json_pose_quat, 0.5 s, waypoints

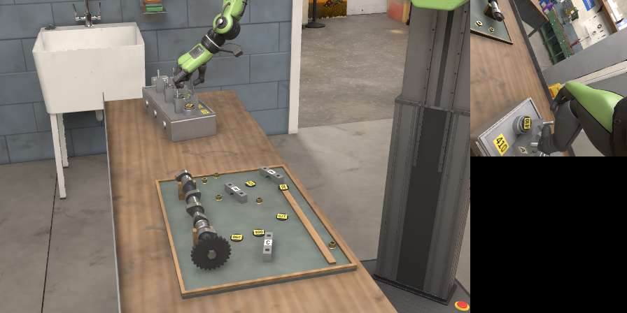R 347 -653 1021, -11 -39 -91, 95 -30 1, 21, tips 17 22 107, 17 72 108, 6 44 74, -10 40 66. Base. Camera 1616 407 1562, -74 -52 -43, -57 82 -1
{"arm": {"position": [0.347, -0.653, 1.021], "rotation": [0.129, 0.790, 0.576, -0.165], "gripper": 0.021, "thumb": [0.017, 0.022, 0.107], "index": [0.017, 0.072, 0.108], "middle": [0.006, 0.044, 0.074], "ring": [-0.010, 0.040, 0.066]}, "base": [0.000, 0.000, 0.000]}

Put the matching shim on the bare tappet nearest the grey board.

{"arm": {"position": [0.346, -0.652, 1.028], "rotation": [0.122, 0.791, 0.576, -0.168], "thumb": [0.016, 0.022, 0.107], "index": [0.016, 0.072, 0.108], "ring": [-0.010, 0.041, 0.065]}}
